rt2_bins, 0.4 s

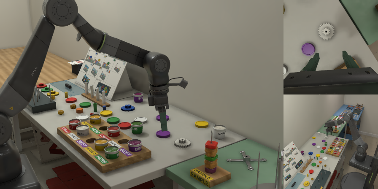R 624 -134 89, 9 -5 -100, -44 -90 0, 68. Base. Camera -24 -1276 629, 42 85 -31, 89 -45 -2

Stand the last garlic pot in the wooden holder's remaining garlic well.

0 200 115 128 125 120 129 98 128 128 128
